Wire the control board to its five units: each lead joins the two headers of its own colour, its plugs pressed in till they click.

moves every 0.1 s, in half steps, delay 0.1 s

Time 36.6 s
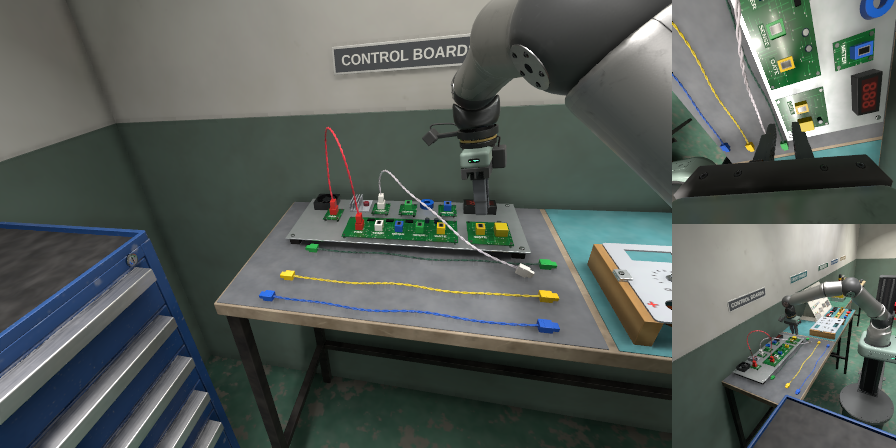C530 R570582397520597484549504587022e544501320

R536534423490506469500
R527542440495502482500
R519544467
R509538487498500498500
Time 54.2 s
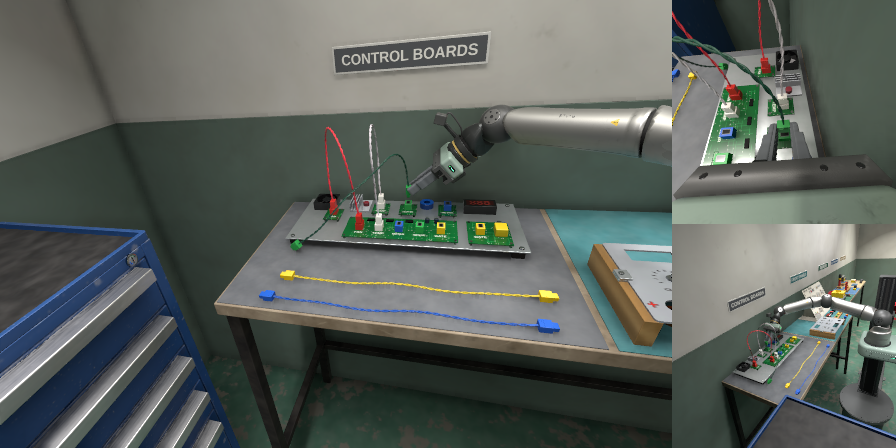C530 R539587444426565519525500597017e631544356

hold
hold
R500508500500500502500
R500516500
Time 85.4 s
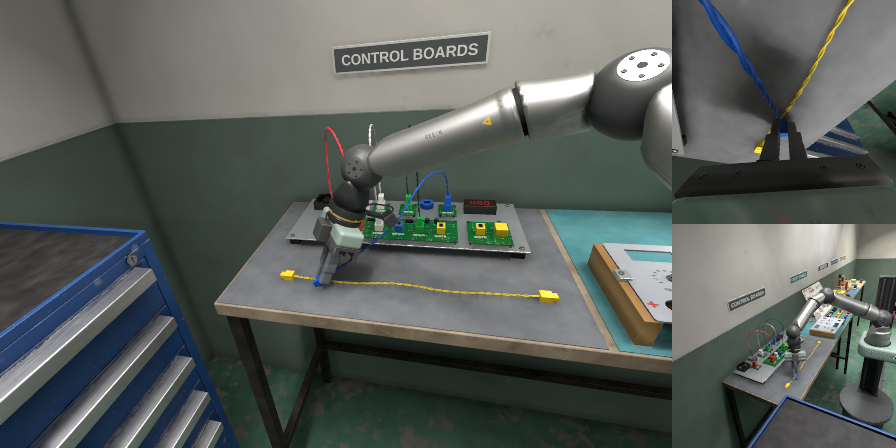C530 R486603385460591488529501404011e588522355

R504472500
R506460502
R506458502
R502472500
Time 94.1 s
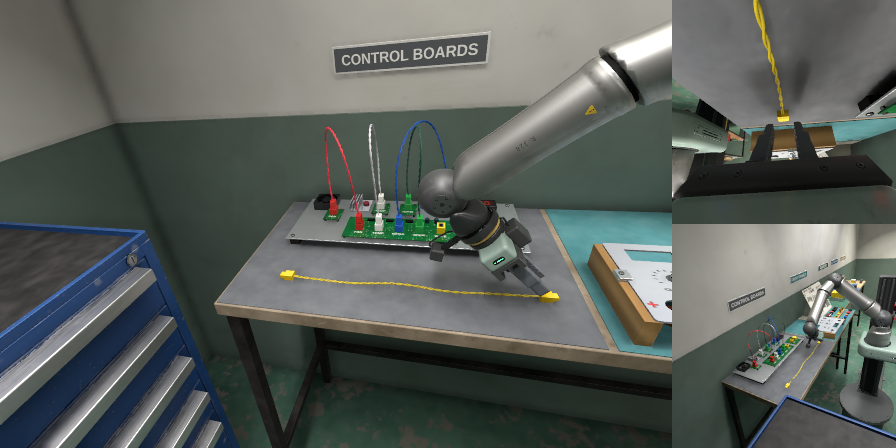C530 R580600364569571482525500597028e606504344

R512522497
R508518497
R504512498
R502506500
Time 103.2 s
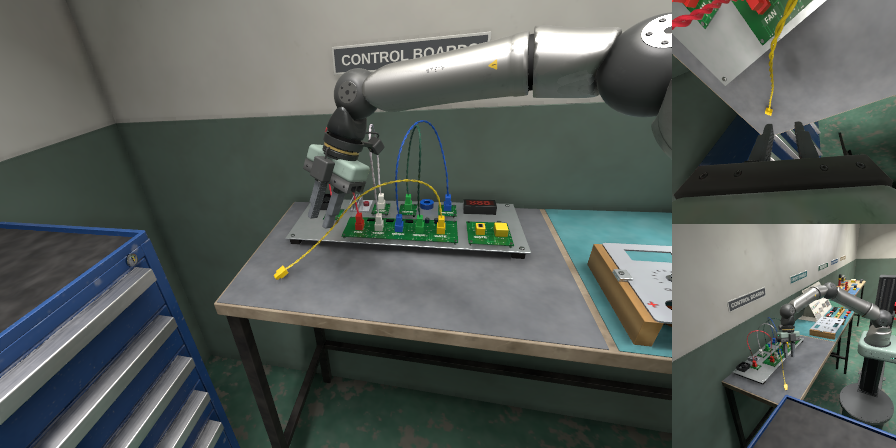C530 R484577393464593489562515423030e579517351

R427542508483538489500e406556501
R435554507489526493500e421566504
R447560506492516495500e440562499
R470552504e466542501
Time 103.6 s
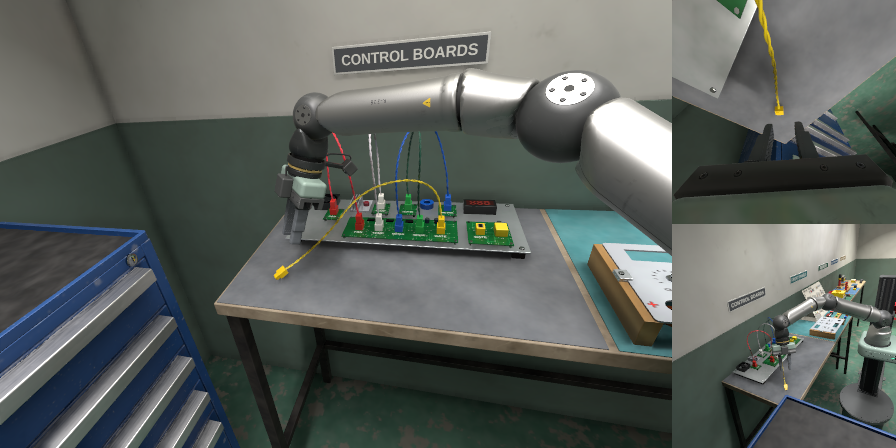C530 R469588395468594486542500409030e561531352

R486538499
R498518500
hold
hold
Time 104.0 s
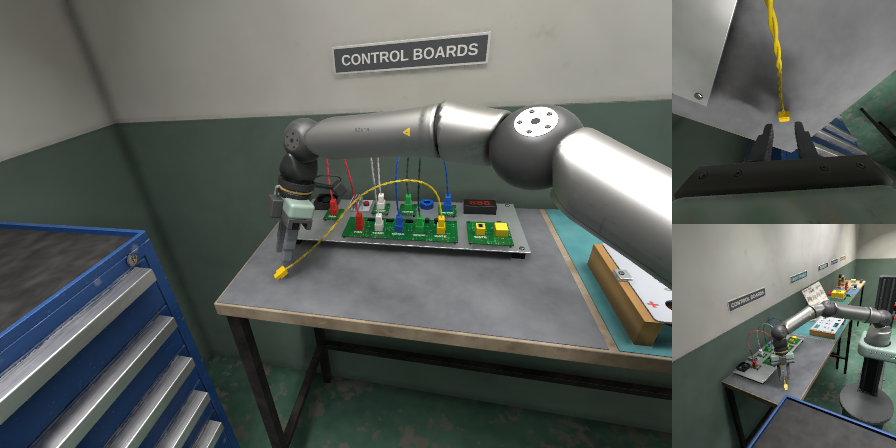C530 R466594395469594486540499408030e559534352

hold
hold
R498510500
R496522498502500498500
R494532496502498498500
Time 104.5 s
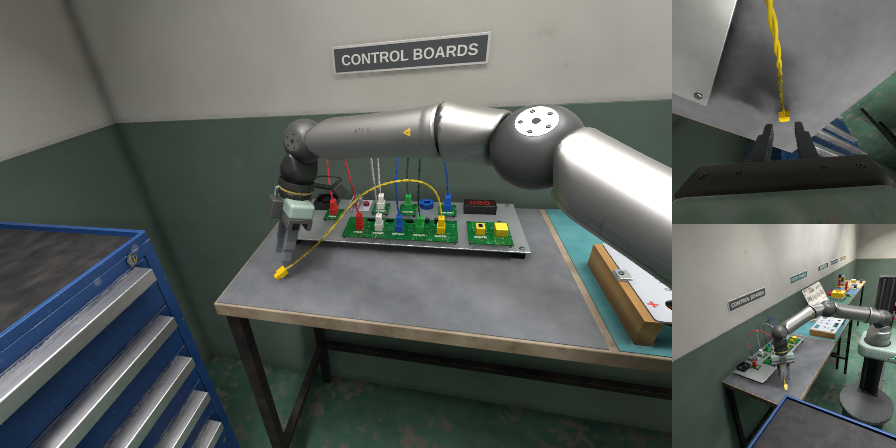C530 R466596395469594486540500408030e559534352

R492532495
R494528500
R496520500
R498512500
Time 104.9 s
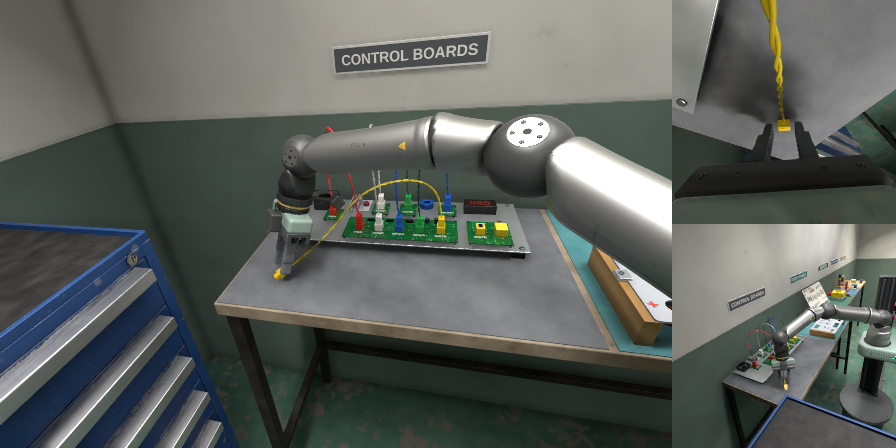C530 R465602394469594486541500409030e558537353

R500506498
R500502500
hold
hold
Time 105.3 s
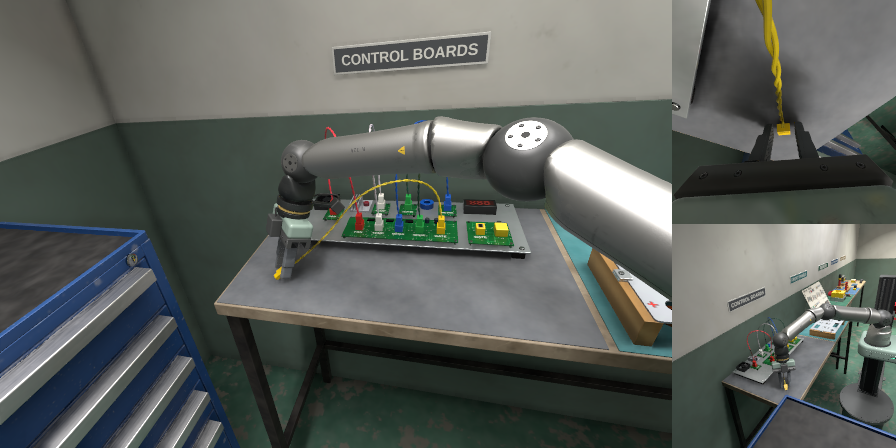C530 R465604394469594486541500409030e558538353

R500500498500500500470
hold
hold
hold
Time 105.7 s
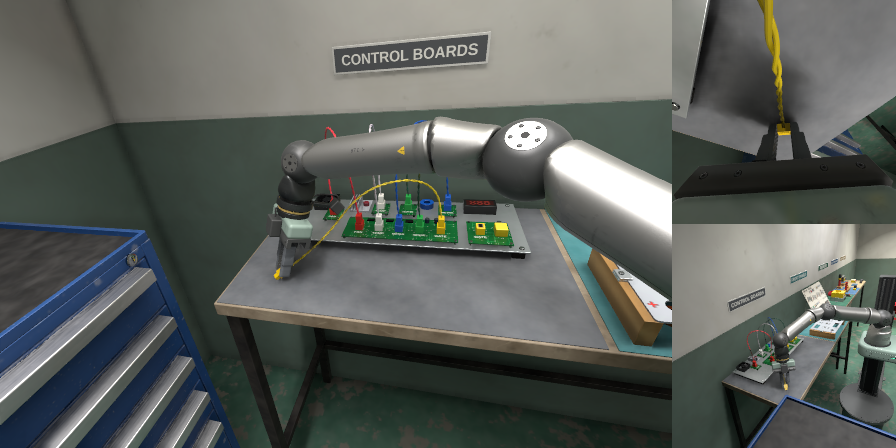C530 R465604394469594486541500409017e558538353

R500498502
R502486502
R504472500
R506460500
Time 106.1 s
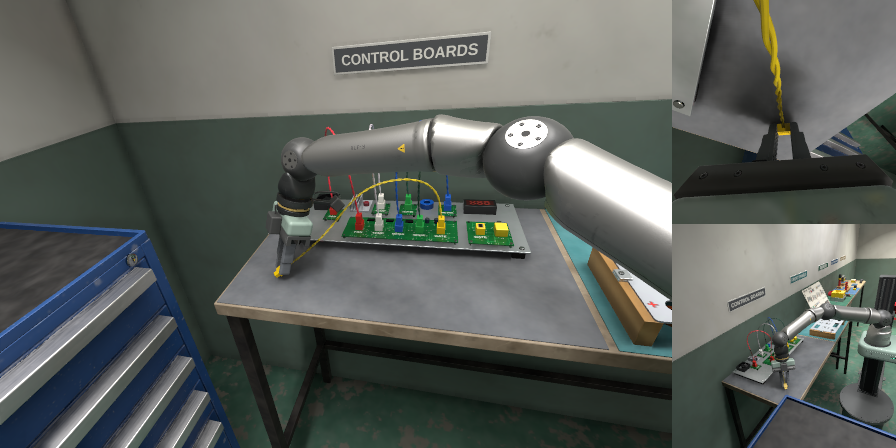C530 R465601394469594486541500409017e558537353

R504458502
R502472502
hold
hold
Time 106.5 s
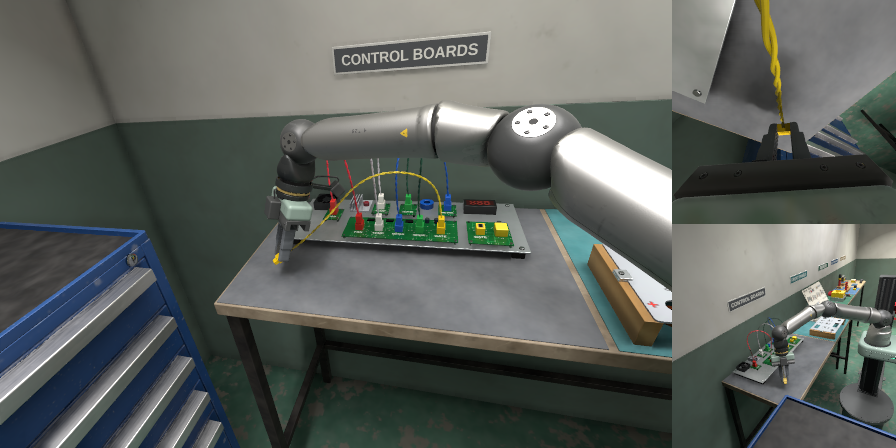C530 R466594394469594486541500409017e558534352

R506480500
R516460503502498500500
R537448509506490502500
R559446513511482507500
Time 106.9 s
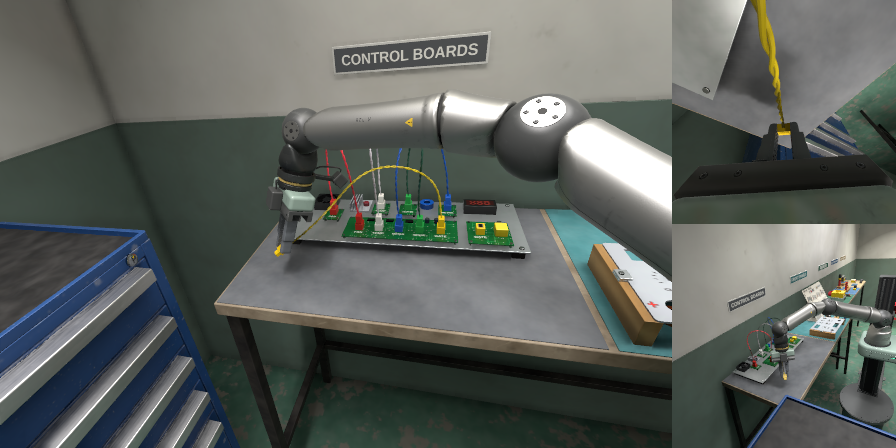C530 R470587395469594488544502410017e563529352

R573450514523472512500
R571462512533466513500
R563474511541466513500
R556480508545466512500
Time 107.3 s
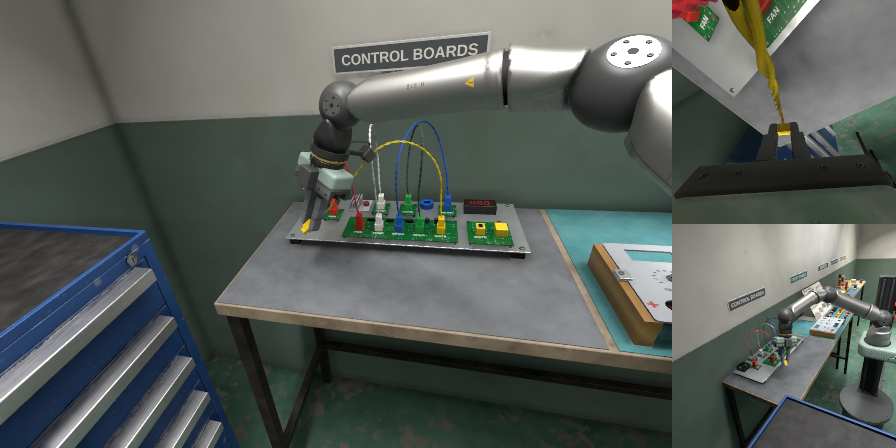C530 R485578398462592503562528427017e586515352

R552482506549468510500
R548486508551472510500
R548488506552474506500e567450461
R548490506554474504500
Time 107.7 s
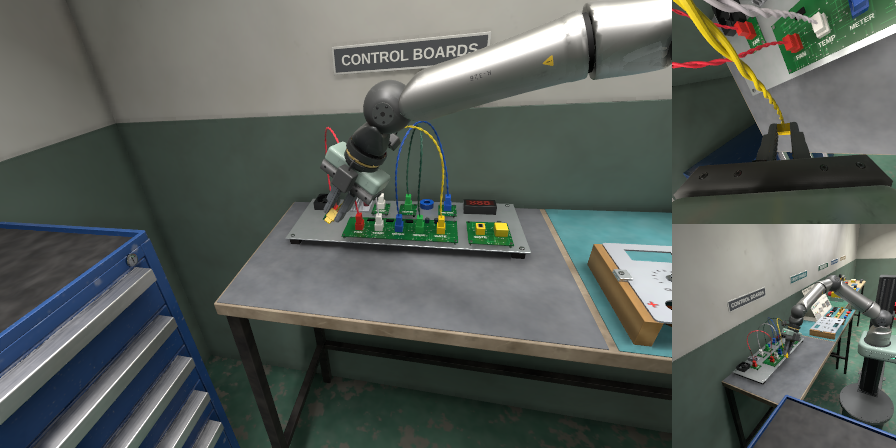C530 R495575400454585525572553455017e599506346

R548490506556474502500
R550490506554476498500
R542492505542480497500e485436433
R534494503530484496500e499466460
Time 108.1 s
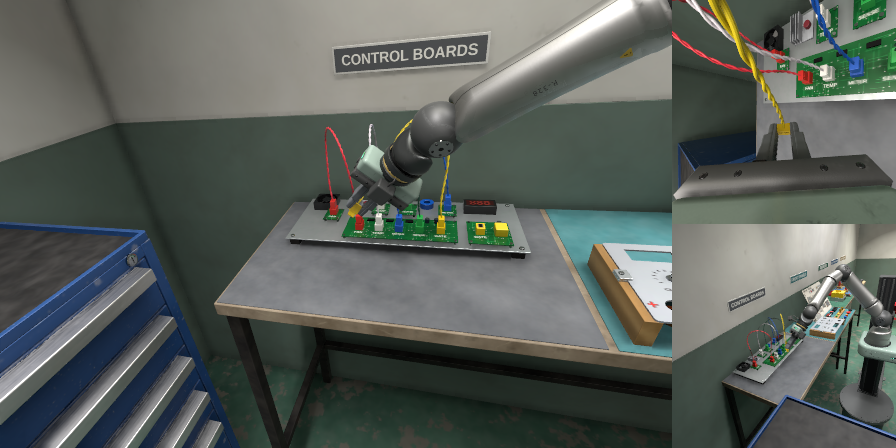C530 R506573401447570548577563494017e606491333

R532498502527486494500e535502495
R536494505531484492500e569526517
R549490510537476489500e585532515
R563488509539468483500
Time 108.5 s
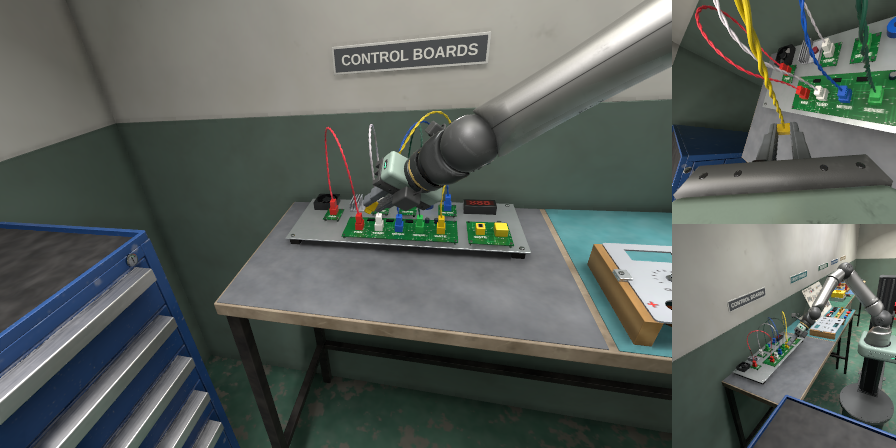C530 R514572401443561556580558518017e612489329

R571490510534462477500
R573494510526458472500
R573496510516454471500
R575496512508452471500
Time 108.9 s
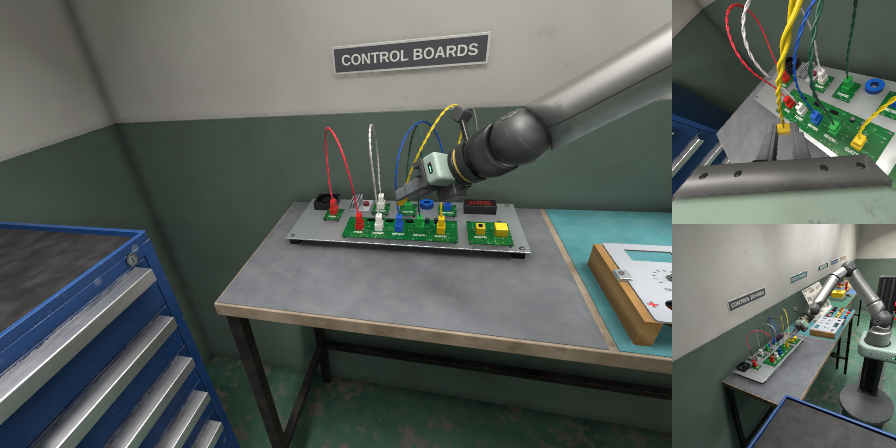C530 R530571403438559551577534554017e625489324

R573498512504450472500
R571502510502450476500
R575506510506448480500
R579512510511450485500
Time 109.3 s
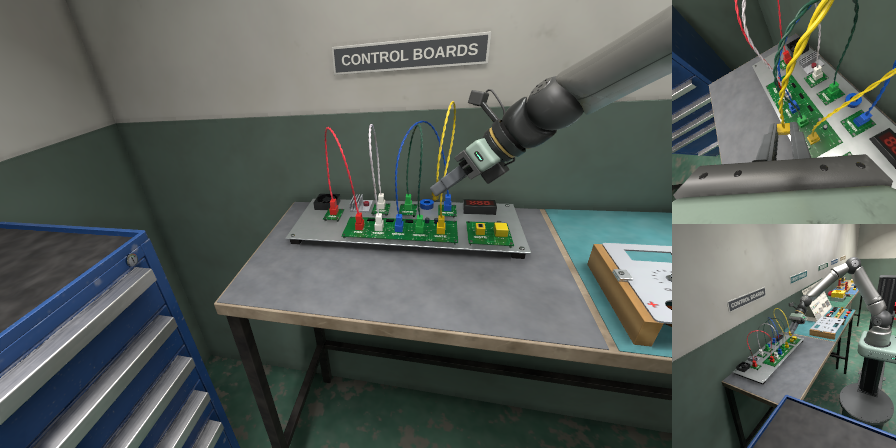C530 R549571405435571526552516584017e622484319

R585522515517456491500
R581534516520464496500
R569550515516478499500e563546521
R549558512510488499500e550544522
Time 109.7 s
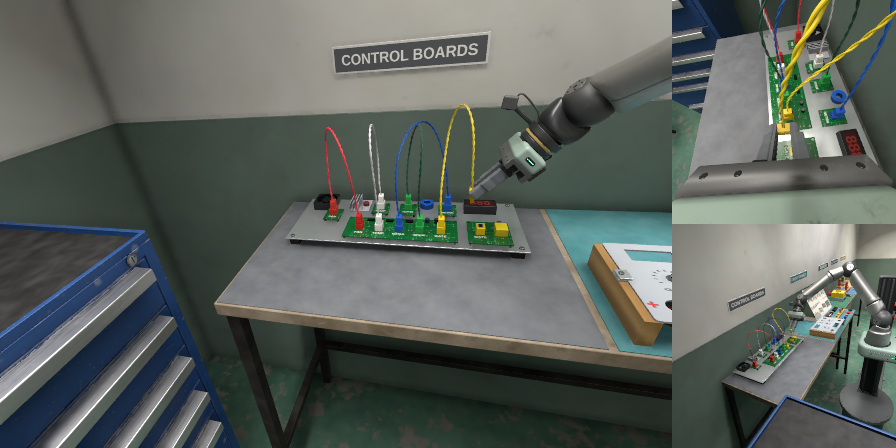C530 R567578409432571518528502596017e634493324

R525552508506496500500
R506536502502500500500
R498518500
hold
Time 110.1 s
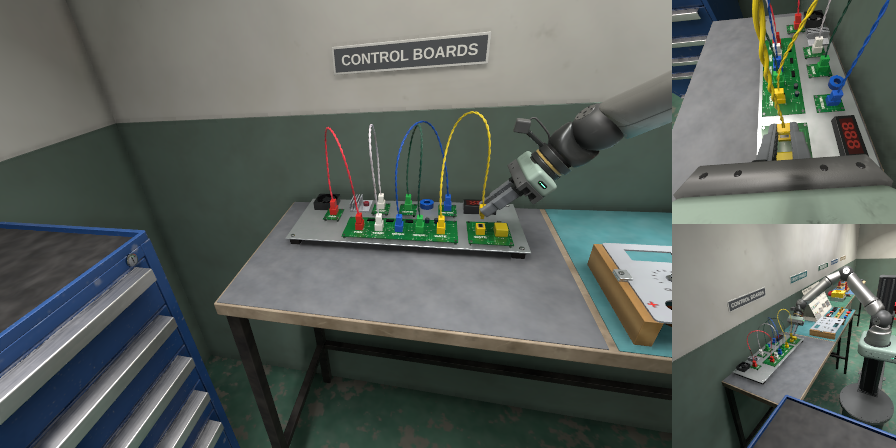C530 R570586410432571518526500597017e639498326

R500500498
hold
hold
hold
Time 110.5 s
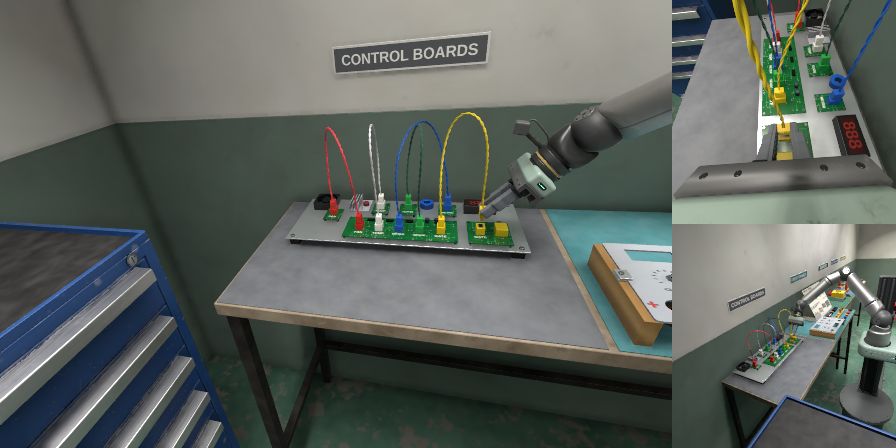C530 R570587409432571518526500597017e639498327

hold
R500508502
R500516502498498502500
R500516500
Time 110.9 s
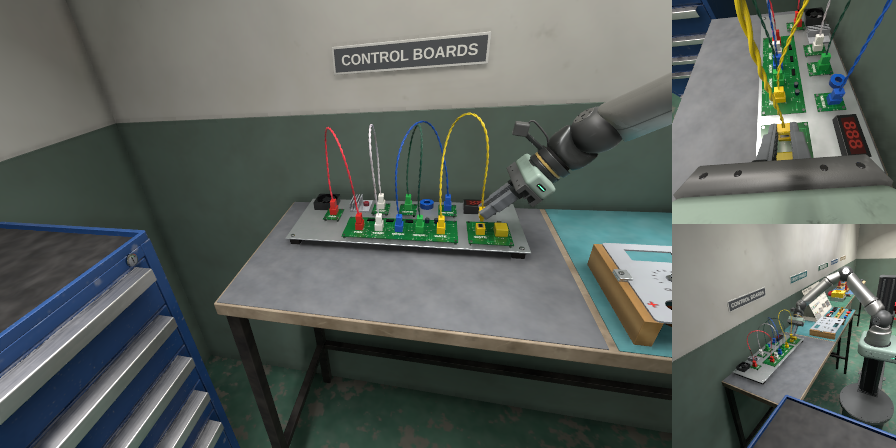C530 R570588410432571518525500597017e639499327

R500512500
R500512500
R500514500
R498516500
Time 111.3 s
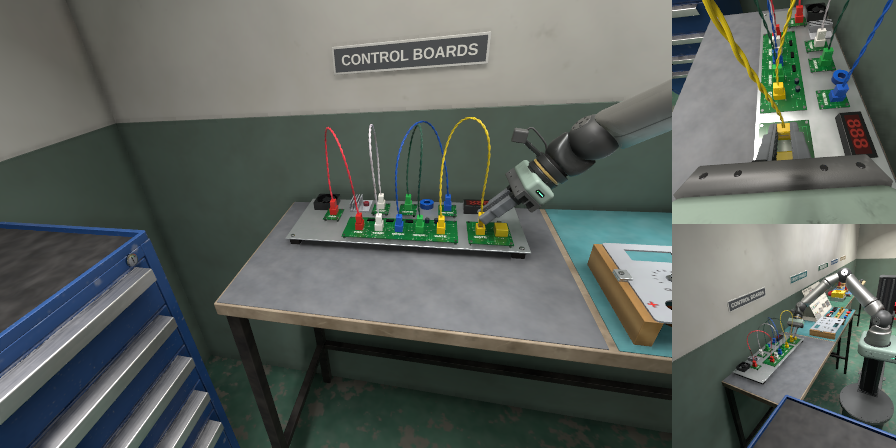C530 R570591410431571517525501597017e640501329

R498522502
R496526502
R494528504
R494524504
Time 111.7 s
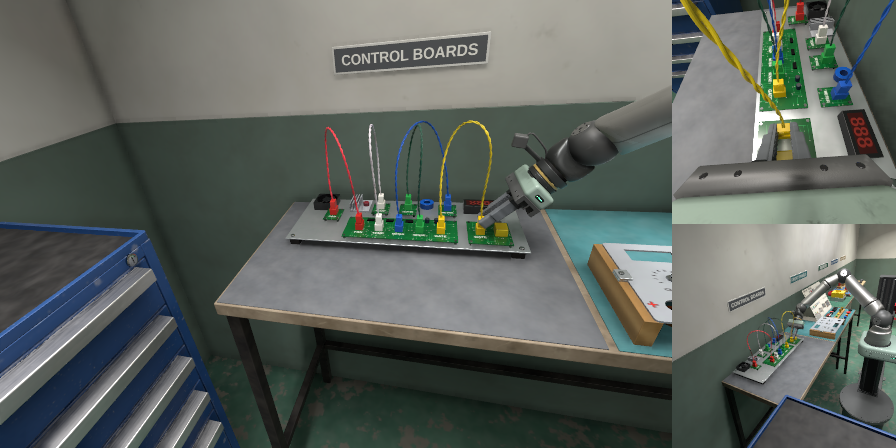C530 R570593409431570517525500597017e640503330

hold
hold
hold
R496514502
R500506502
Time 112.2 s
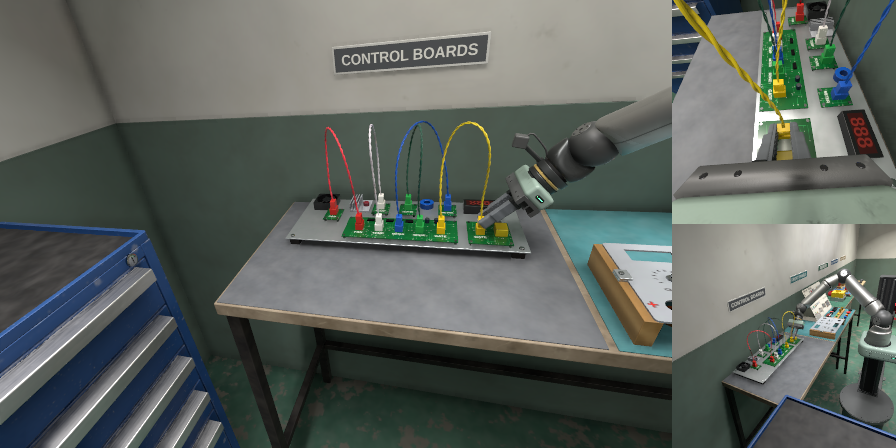C530 R570593409431570517525500597017e640502330

R500502502
R500498502500502498512
hold
R500498500500500500500
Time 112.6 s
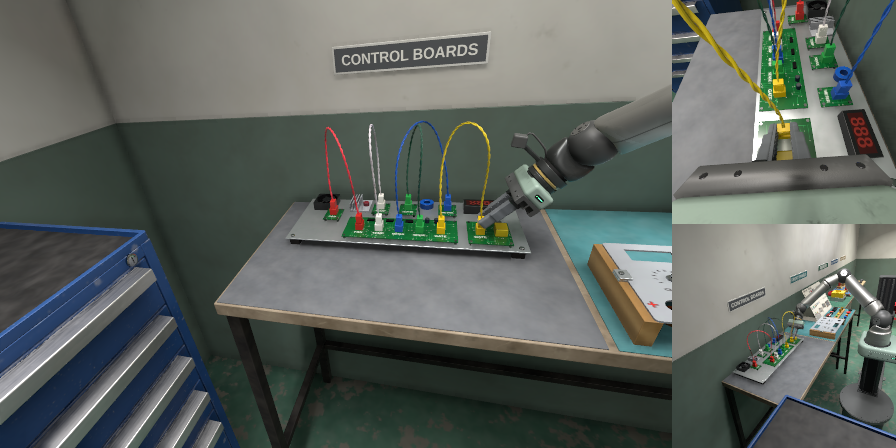C530 R570593410432571518525500597029e640502329

hold
R502498498
R512486495
R523470486
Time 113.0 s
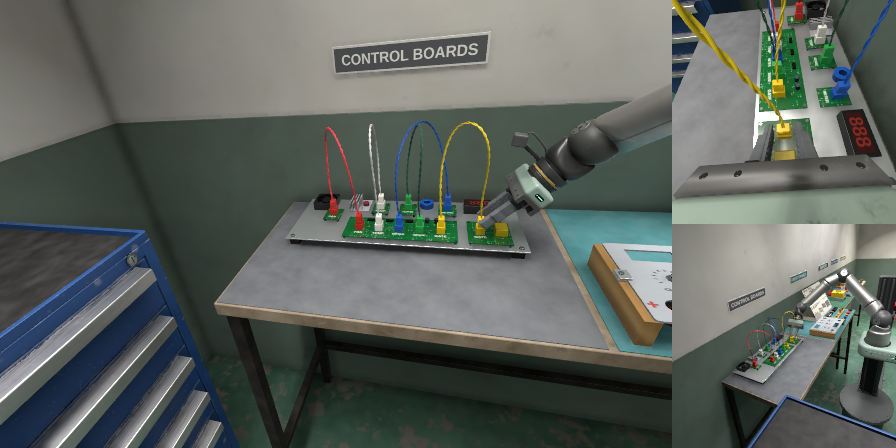C530 R570592409431571517525500597029e640501328

R531454466
R530446448e513456437
R521448435e510454429
R511456433e499454432
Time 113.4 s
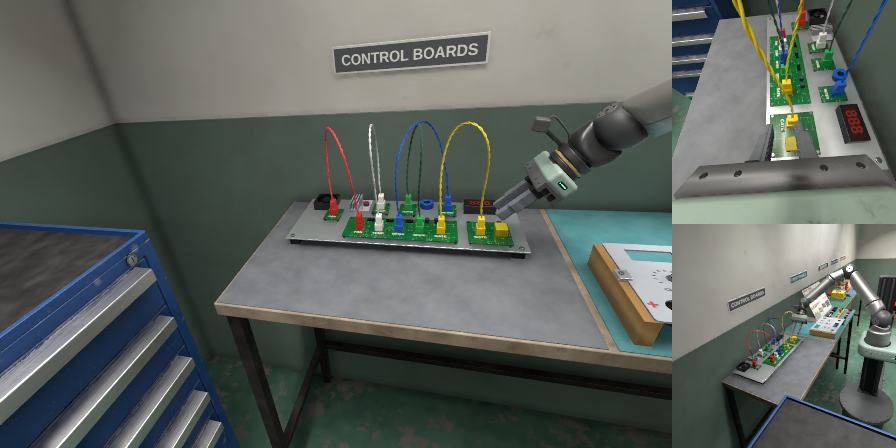C530 R577581401432571518525500597029e642491315

R504468446e494464447
R501480464e495478465
R499492482
hold
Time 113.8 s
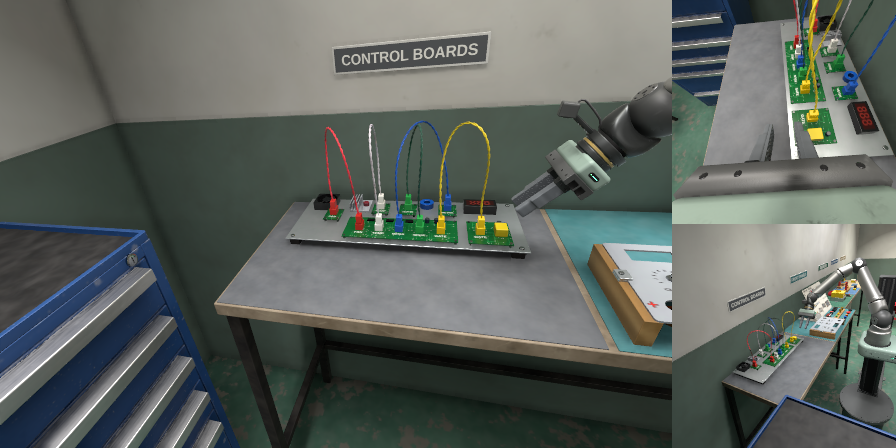C530 R578575390432571518525500597029e641485306

R500500500
hold
hold
hold
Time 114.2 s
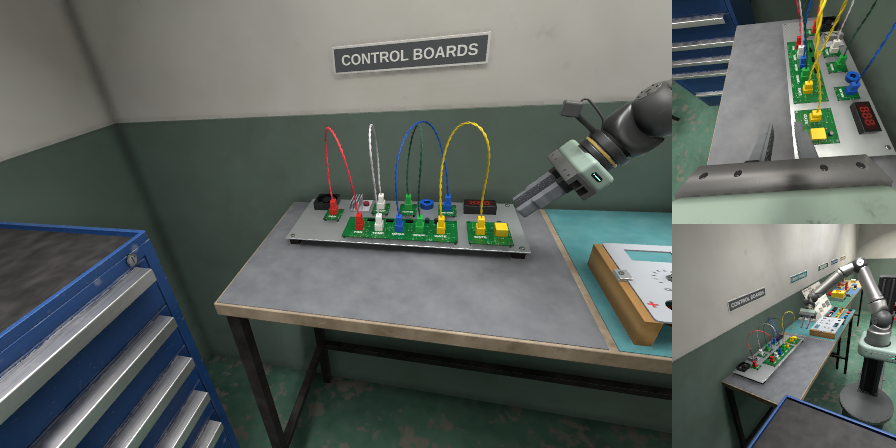C530 R578575390431571518525500597029e641485306

hold
hold
hold
hold
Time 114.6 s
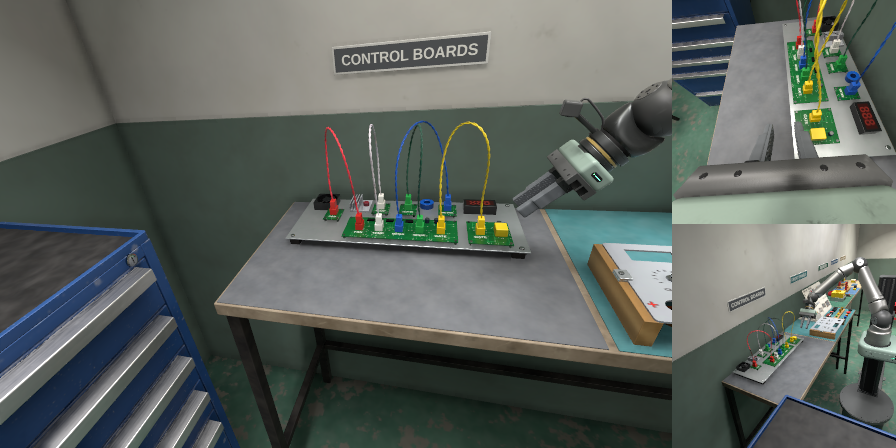C530 R578575390431571518525500597029e641485306

done
